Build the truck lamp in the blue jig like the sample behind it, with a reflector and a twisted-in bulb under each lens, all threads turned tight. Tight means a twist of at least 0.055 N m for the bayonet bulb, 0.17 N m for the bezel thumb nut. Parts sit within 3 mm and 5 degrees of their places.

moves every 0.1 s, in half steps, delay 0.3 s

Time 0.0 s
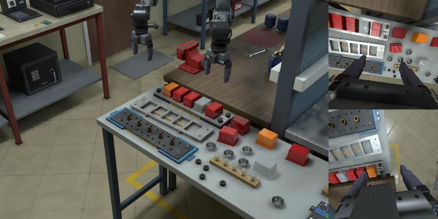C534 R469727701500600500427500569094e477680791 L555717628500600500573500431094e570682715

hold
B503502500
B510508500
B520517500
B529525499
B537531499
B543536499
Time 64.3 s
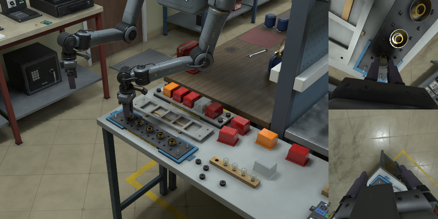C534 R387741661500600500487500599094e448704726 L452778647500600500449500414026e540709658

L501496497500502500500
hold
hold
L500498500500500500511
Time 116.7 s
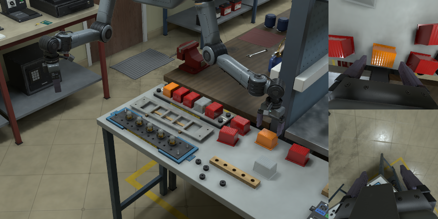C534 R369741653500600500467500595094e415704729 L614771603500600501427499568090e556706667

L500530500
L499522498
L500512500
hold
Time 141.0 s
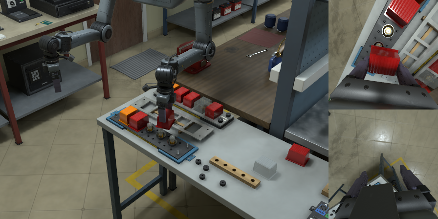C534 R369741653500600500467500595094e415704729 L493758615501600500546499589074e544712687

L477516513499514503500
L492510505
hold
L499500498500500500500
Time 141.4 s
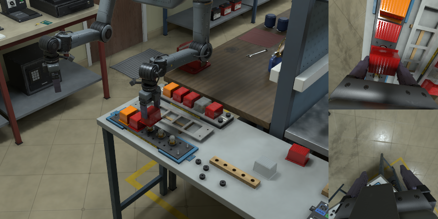C534 R369741653500600500467500595094e415704729 L480760621501600500567499574074e540712687

hold
L500502500
L502512499
L501524497
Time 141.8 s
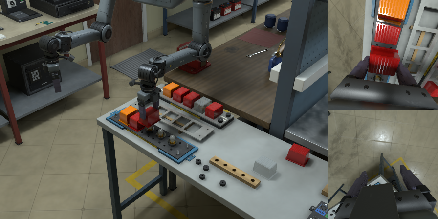C534 R369741653500600500467500595094e415704729 L479761622500600500568500573074e540712688

L500530500
L500532500
L500540500
L500544500
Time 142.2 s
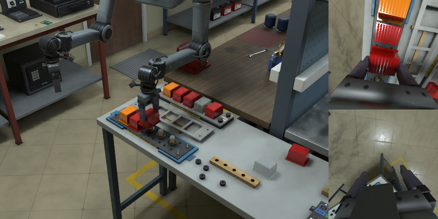C534 R369741653500600500467500595094e415704729 L479765621500600500568500573074e539712688

L500538500500502500500
L500526500
L500512500
hold
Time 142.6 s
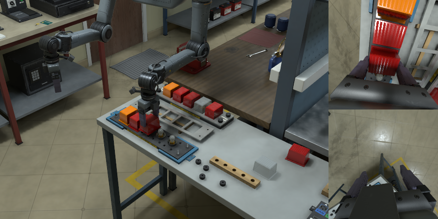C534 R369741653500600500467500595094e415704729 L479774622500600500568500573074e537712690

L500500500
hold
L500500500500500500511
hold
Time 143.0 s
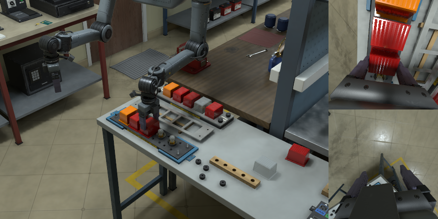C534 R369741653500600500467500595094e415704729 L479776622500600500569500573074e537712690

hold
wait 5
L500486500
L502470499500498500500
L510454493500496500500
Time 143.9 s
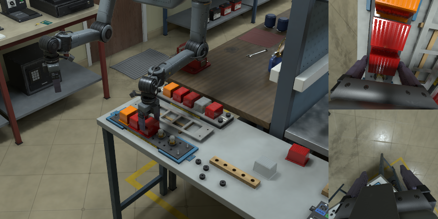C534 R369741653500600500467500595094e415704729 L479776622500600500569500573085e537712690

L523446487500492500505
L552458471500480500500
L581476457500470500500
L596488449500466500500
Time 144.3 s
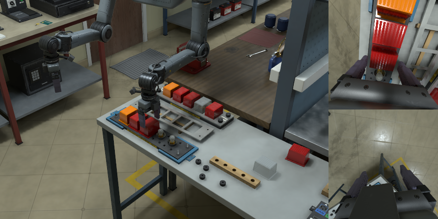C534 R369741653500600500467500595094e415704729 L481768621500600500567500574085e539712689

L598492448500466500500
L597492447500466500500
L598492446501464497500
L598494448501464497500
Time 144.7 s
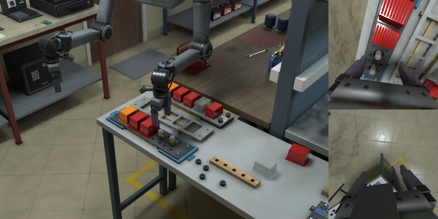C534 R369741653500600500467500595094e415704729 L499763611500600500549500587090e542712689

L598494448499464498500
L597492447500464500500
L597492447500466500500
L597492447499466498500
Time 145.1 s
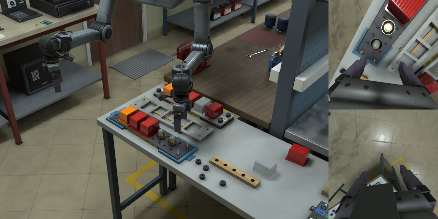C534 R369741653500600500467500595094e415704729 L520762600500600501523499597090e543711684

L599494447499464498500
L598492448499464498500
L598492448499466498500
L598492448500466500500
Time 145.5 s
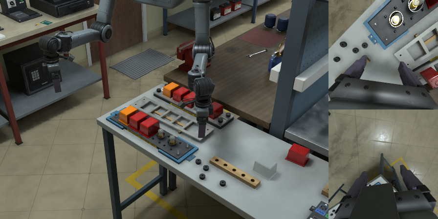C534 R369741653500600500467500595094e415704729 L542760588500600501496499600090e544710674

L597492447500464500500
L597492447499464498500
L599492447499466498500
L598492448499466498500
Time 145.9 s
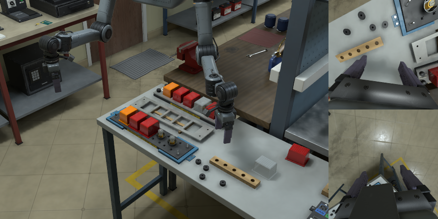C534 R369741653500600500467500595094e415704729 L564759576499600501470499595090e548705660

L597492447499466498500
L590492451500466500500e538442430
L580492458500470500500
L560496471499480498500
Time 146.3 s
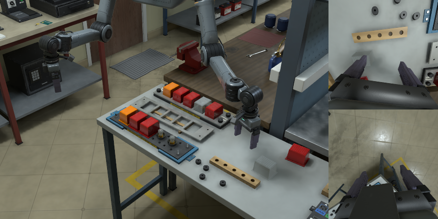C534 R369741653500600500467500595094e415704729 L585757564500600500445499584090e554695644

L536496482499488498500
L515500493
hold
hold
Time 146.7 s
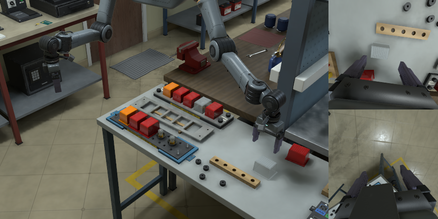C534 R369741653500600500467500595094e415704729 L601756556499600501430499571090e561683633

hold
hold
R500504500 L500504500
R500518500e500518500 L500518500e500518500
